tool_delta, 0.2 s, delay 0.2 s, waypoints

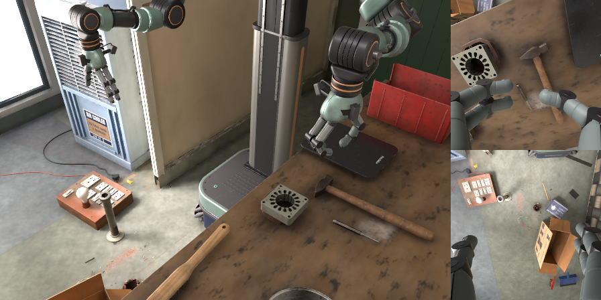R -411 667 1158, 0 100 0, 74 0 -67, 126, tips 0 -75 146, 12 74 147, -12 74 147. L 231 553 695, 0 100 0, 90 0 44, 30, tips 0 25 130, 12 -23 130, -12 -23 131. Camera 1562, -1 62 78, 100 1 0

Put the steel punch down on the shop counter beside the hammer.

done
